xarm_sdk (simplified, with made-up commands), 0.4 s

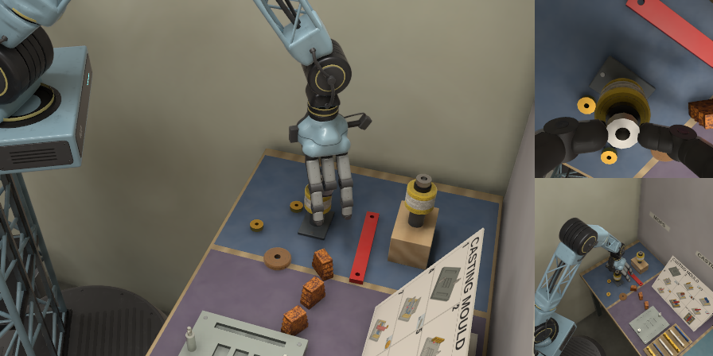R 644 -133 973, -1 0 -100, 9 -100 0, 24, tips 0 -25 157, 30 94 176, 0 21 160, -30 97 176. Camera 404 -1133 1842, 10 76 -64, 99 -14 -1
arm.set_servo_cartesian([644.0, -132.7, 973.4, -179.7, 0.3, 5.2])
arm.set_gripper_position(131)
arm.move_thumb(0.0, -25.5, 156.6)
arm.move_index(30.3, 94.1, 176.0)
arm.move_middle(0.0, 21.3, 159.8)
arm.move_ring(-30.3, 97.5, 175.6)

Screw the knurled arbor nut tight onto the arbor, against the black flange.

arm.set_servo_cartesian([642.7, -131.9, 971.1, -180.3, 0.3, -46.4])
arm.set_gripper_position(49)
arm.move_thumb(0.0, -17.2, 153.3)
arm.move_index(30.3, 94.2, 175.9)
arm.move_middle(0.0, 8.0, 153.7)
arm.move_ring(-30.3, 97.8, 175.5)
